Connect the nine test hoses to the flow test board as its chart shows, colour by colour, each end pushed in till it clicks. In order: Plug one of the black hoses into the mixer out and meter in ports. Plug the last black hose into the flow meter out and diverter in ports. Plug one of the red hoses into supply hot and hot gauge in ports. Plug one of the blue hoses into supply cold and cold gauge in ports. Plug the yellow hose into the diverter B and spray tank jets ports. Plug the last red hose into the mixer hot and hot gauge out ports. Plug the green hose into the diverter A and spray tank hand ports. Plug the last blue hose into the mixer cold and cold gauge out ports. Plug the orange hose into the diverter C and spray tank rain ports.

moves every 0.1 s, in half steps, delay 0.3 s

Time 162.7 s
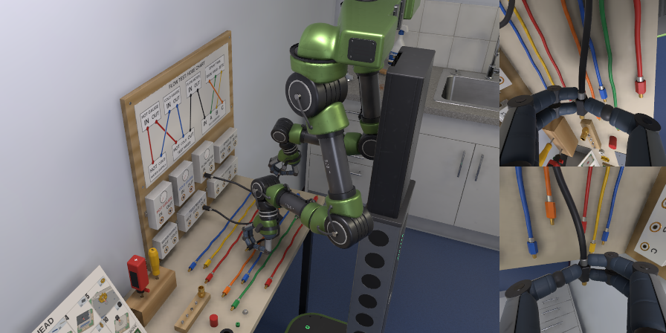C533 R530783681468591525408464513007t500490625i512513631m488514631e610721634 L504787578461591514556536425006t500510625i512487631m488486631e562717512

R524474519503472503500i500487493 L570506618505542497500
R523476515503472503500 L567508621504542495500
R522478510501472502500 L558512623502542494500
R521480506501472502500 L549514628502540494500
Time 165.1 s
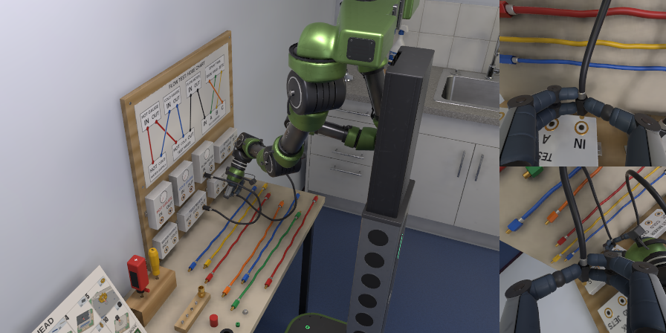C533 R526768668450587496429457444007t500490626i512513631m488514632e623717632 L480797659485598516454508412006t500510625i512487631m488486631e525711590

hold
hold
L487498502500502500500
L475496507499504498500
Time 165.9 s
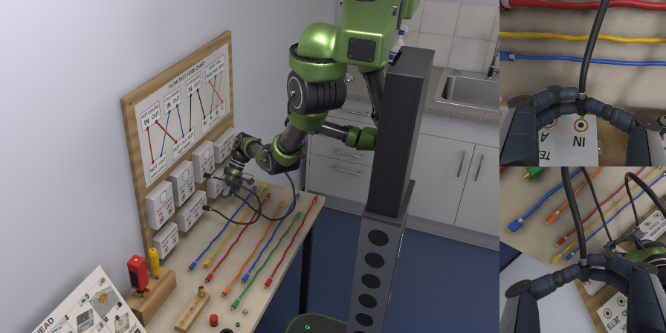C533 R526768668450587496430457444007t500490626i512513631m488514632e623717632 L477796660486598516452507412006t500511626i512487631m488487632e523709592

L482498505
hold
Lt500487492i500514491m500515491
Lt500486491i500515491m500516490
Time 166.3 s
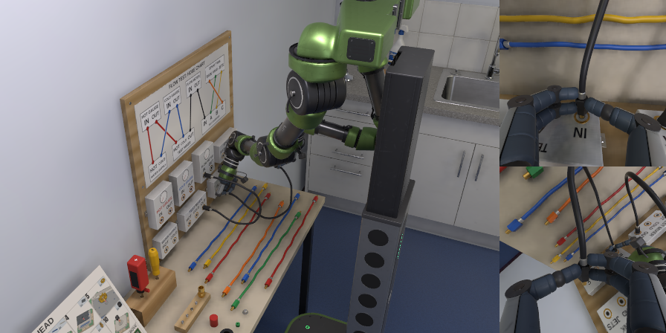C533 R526768668450587496430457444007t500490626i512513631m488514632e623717632 L472797662487598516451507413006t500511626i512487631m488486631e519705596

Lt500484489i500517489m500518489
hold
L491496502
L484496506
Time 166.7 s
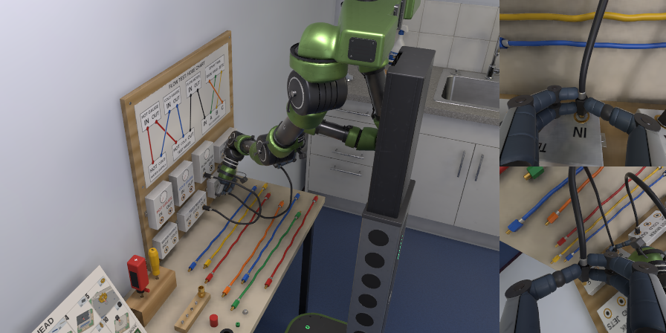C533 R526768668450587496430457444007t500490626i512513631m488514632e623717632 L472797662487598516451507413006t500510626i512487631m488486632e519705597

L474496511
L470496512
L469494514
R498500499 L471494513
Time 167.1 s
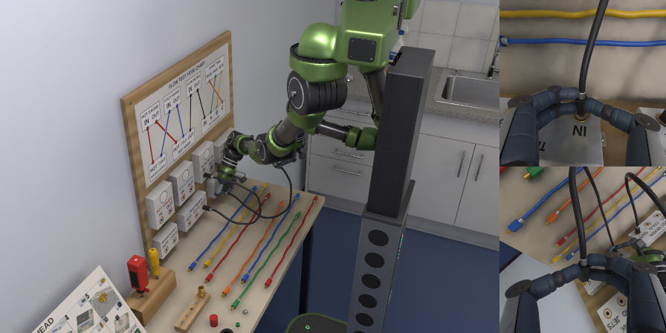C533 R526768668450587496430457444007t500490626i512513631m488514632e622717632 L471797663487598515451507413006t500510625i512487631m488486632e518703598

L486496506
L500496500
L507498496
L508498494
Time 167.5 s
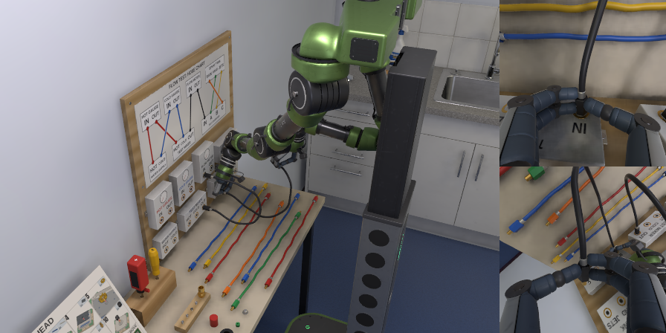C533 R527768668450586496430457443007t500490626i512513631m488514632e623717632 L470797663487598515451507413006t500510625i512487631m488486632e516700601

hold
hold
hold
Lt500486491i500515490m500517489
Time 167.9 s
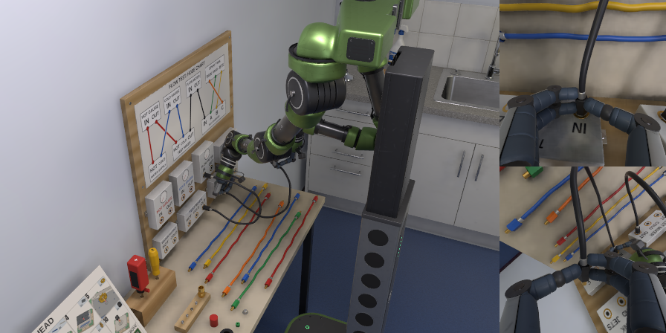C533 R525768668450587496430457444007t500490626i512513631m488514632e622717632 L470797663486598516452507413006t500510625i512487631m488486632e518703598

Lt500484489i500517489m500518488
L503498497t500486491i500515490m500517489
L502498499t500494497i500508495m500509494
L501498498t500506502i500497498m500498497
Lt500511504i500493500m500494499
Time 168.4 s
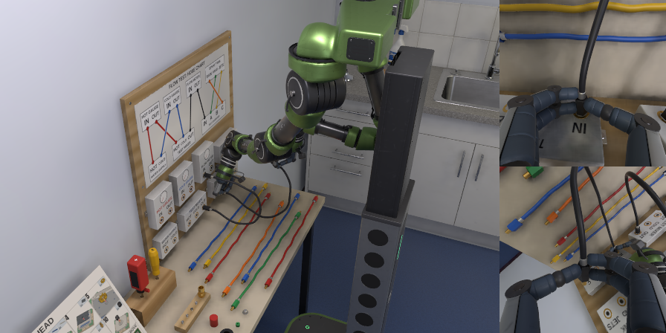C533 R526768668450587496430457444007t500490626i512513631m488514632e623717632 L470797663486598516452507413006t500510625i512487631m488486632e518703598

L501496498t500512504i500493499m500493499
L501492496t500511504
L505478495t500503501m500497500
R499500498 L515458492
